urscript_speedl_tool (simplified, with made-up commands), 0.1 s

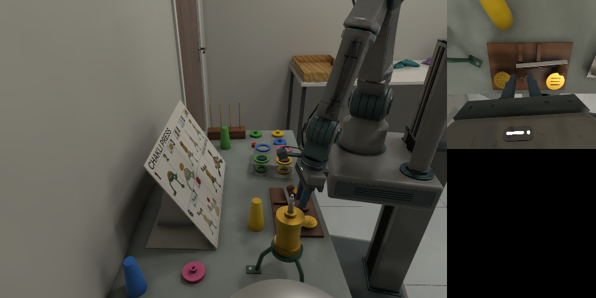R 204 545 640, -14 99 0, -3 0 100, 25. Base. Camera 607, -2 50 87, 100 4 0

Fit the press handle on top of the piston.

speedl(in_tool([-0.004, -0.002, 0.067, 0.00, 0.00, 0.00]), a=5)
rq_move(198)
set_base([0.000, 0.000, 0.00])
